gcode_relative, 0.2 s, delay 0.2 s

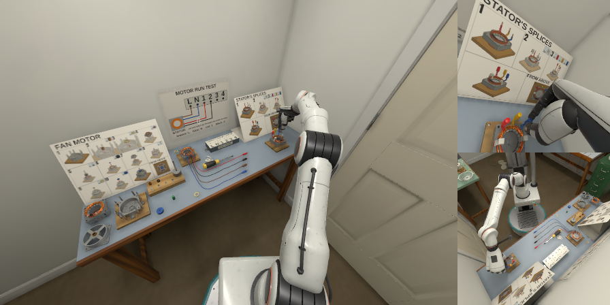R 870 -210 109, 6 -1 -100, 100 -1 6, 0, tips 22 50 176, 24 77 178, 9 64 89, -15 61 79, -31 59 72. Base. Head -1 42. Camera 25 153 665, 74 -2 -67, -2 -100 0

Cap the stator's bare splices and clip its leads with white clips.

G91 G1 X-0.7 Y-0.1 Z7.3
